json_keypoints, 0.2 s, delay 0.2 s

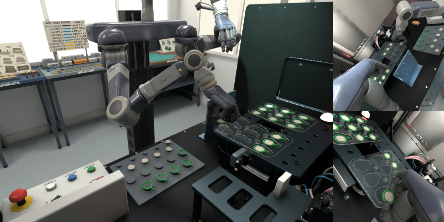R 552 -32 969, -1 -1 -100, 92 40 -1, 17, tips 18 24 107, 17 68 108, 7 45 62, -10 42 57, -22 42 51. L 311 212 1175, 0 1 -100, -89 47 0, 96, tips 15 12 123, 21 -106 124, 4 -106 125, -13 -107 122, -28 -104 102. Base. Camera 937 -563 1323, -72 54 -44, 60 80 0
{"right": {"points": [552.8, -31.3, 1089.2, 535.0, -39.3, 969.4, 568.8, -24.5, 969.1], "thumb": [17.5, 24.4, 107.0], "index": [17.2, 67.7, 108.1], "middle": [6.5, 44.9, 62.5], "ring": [-9.6, 41.5, 56.6], "little": [-21.8, 41.7, 51.2]}, "left": {"points": [310.6, 211.1, 1294.9, 259.3, 238.6, 1175.0, 362.0, 184.7, 1174.7], "thumb": [15.0, 12.0, 123.1], "index": [21.1, -105.7, 124.2], "middle": [4.0, -106.2, 125.3], "ring": [-12.5, -106.9, 121.5], "little": [-28.1, -104.4, 102.2]}, "base": [0.0, 0.0, 0.000]}

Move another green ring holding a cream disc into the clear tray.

{"right": {"points": [607.5, 54.4, 1084.7, 597.5, 49.8, 964.7, 617.6, 58.6, 964.7], "thumb": [17.9, 31.1, 104.6], "index": [18.4, 60.7, 105.6], "middle": [6.5, 44.5, 62.7], "ring": [-10.6, 42.5, 55.6], "little": [-21.3, 41.1, 51.3]}, "left": {"points": [310.6, 211.5, 1294.7, 259.2, 239.0, 1174.8, 361.9, 185.0, 1174.6]}, "base": [-0.1, -0.3, 0.000]}
